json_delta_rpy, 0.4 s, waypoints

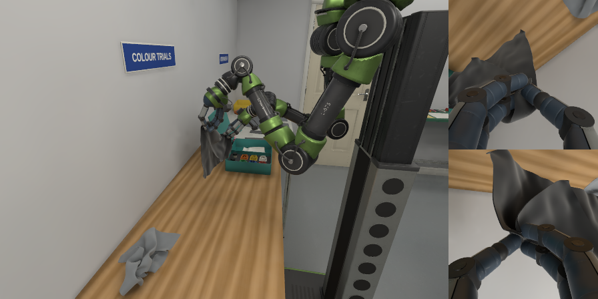R 488 -146 1139, 67 30 -68, -38 92 3, 0, tips 0 -11 144, 12 5 146, -12 3 148. L 516 73 1239, 29 -11 -95, 73 67 15, 0, tips 0 6 146, 12 -4 147, -12 -4 148. Base. Camera 290 879 1494, 19 -90 -38, -98 -20 0

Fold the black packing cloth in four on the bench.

{"right": {"position": {"x": -2.0, "y": -2.0, "z": -6.4}, "rotation": {"roll": 0.0, "pitch": -0.8, "yaw": 0.5}, "thumb": {"thumb_x": 0.0, "thumb_y": 19.0, "thumb_z": -9.4}, "index": {"index_x": 0.0, "index_y": -14.0, "index_z": -6.8}, "middle": {"middle_x": 0.0, "middle_y": -18.6, "middle_z": -9.5}}, "left": {"position": {"x": 2.1, "y": -10.1, "z": 13.7}, "rotation": {"roll": 1.9, "pitch": 3.9, "yaw": -1.3}, "thumb": {"thumb_x": 0.0, "thumb_y": -22.7, "thumb_z": -13.0}, "index": {"index_x": 0.0, "index_y": 18.1, "index_z": -9.2}, "middle": {"middle_x": 0.0, "middle_y": 20.8, "middle_z": -10.7}}}
